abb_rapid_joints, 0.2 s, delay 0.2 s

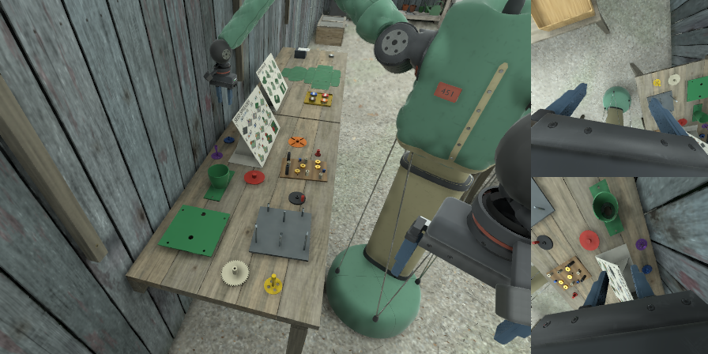R joints 29 122 -67 112 109 -51 -29, 351 -829 373, 0 0 -100, 32 -95 0, 40. L joints 101 37 -88 94 99 -98 57, 823 140 611, 0 0 -100, 0 -100 0, 110. Torso joints 910. Base. Camera 1099 82 944, -56 -50 -66, -67 74 2
T_ROB_R: MoveAbsJ [29.3,121.9,-67.0,111.7,108.6,-50.7,-28.8], vmax, fine, tool0;
T_ROB_R: g_MoveTo 40.0;
T_ROB_L: MoveAbsJ [101.4,37.1,-88.4,93.5,99.5,-97.6,57.1], vmax, fine, tool0;
T_ROB_L: g_MoveTo 110.0;
Set_torso [909.7];
Set_base [0.0,0.0,0.0];

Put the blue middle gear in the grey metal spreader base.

T_ROB_R: MoveAbsJ [32.6,120.9,-77.1,104.6,111.7,-47.3,-43.2], vmax, fine, tool0;
Set_base [0.1,0.0,0.0];
